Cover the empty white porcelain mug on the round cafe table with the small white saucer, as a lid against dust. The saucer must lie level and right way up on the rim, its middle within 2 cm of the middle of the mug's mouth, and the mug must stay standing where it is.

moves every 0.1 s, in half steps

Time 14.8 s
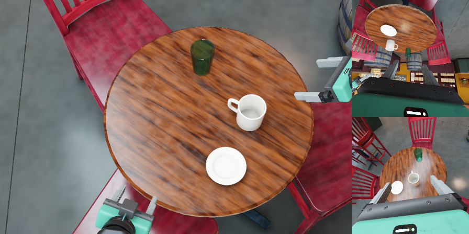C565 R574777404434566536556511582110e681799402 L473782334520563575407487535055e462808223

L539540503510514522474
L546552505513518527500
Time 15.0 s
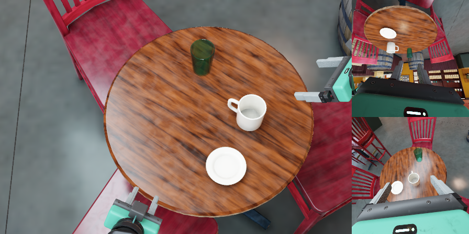C565 R574777404434566536556511582110e681799402 L477787334519562577411478539040e463811221

L552558507515520527500
L552558507515520527500
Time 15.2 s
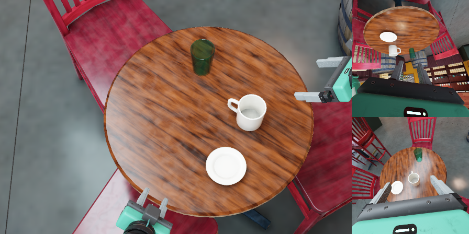C565 R574777404434566536556511582110e681799402 L483793335518559579417467544040e465815219

L552556508515520529500
L552558508515520529500
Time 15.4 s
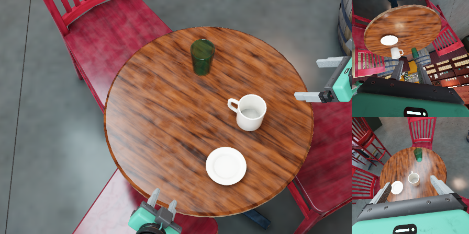C565 R574777404434566536556511582110e681799402 L488799337518557580424456548040e467820217

L552558508515518529500
R501498496 L549558510515518529500
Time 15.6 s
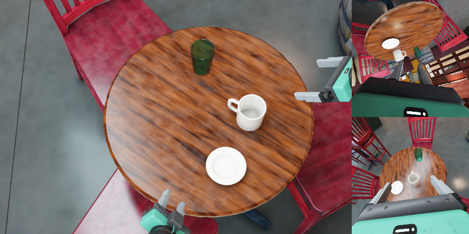C565 R574777404434566536556511582110e681799402 L493805338517555582433446550040e469824216

L549558512515520529500
L548558514513520529500
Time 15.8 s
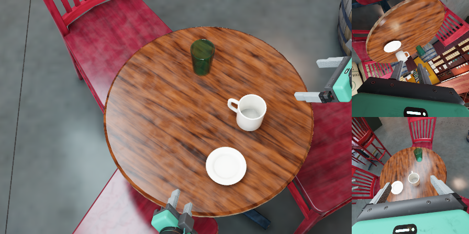C565 R574777404434566536556511582110e681799402 L498812339518552583443437552040e472828215

L550560514513520529500
L549558516515520529500
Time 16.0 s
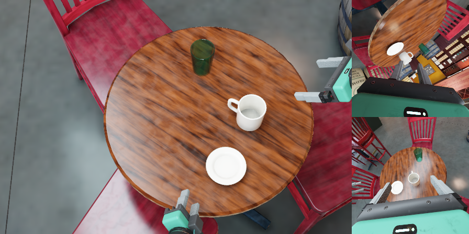C565 R574777404434566536556511582110e681799402 L503818341518550585453429552040e474831214

L548558516515520527500
L545560519515520527500
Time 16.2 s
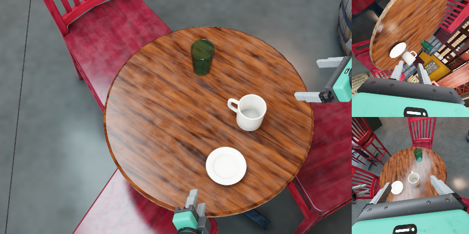C565 R574777404434566536556511582110e681799402 L508824343519547586465422551040e476835214

L544562521515518529500
L543560525515518529500
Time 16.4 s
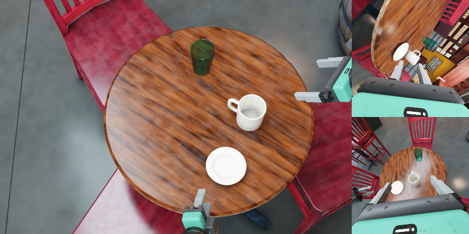C565 R574777404434566536556511582110e681799402 L513830346520545587477416549040e479838214

L542558527515520529500
L537560529513520529500
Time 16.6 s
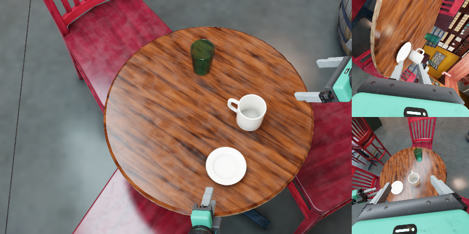C565 R574777404434566536556511582110e681799402 L517837349522542588489412545040e481840215

L534558533513518529500
L528550533512516524500
